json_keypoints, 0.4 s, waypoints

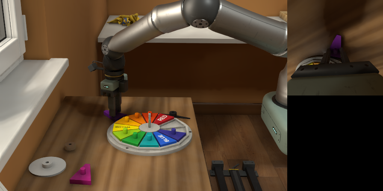R 630 -88 29, 0 0 -100, -38 -93 0, 31. Base. Camera 500 1226 603, 2 -93 -37, -100 -3 0
{"arm": {"points": [630.1, -88.0, 148.5, 639.5, -64.3, 28.5, 620.3, -111.2, 28.5]}, "base": [0.0, 0.0, 0.000]}

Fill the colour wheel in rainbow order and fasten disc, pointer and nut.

{"arm": {"points": [630.4, -88.2, 148.3, 633.7, -78.7, 28.3, 626.1, -97.3, 28.3]}, "base": [0.0, -0.4, 0.000]}
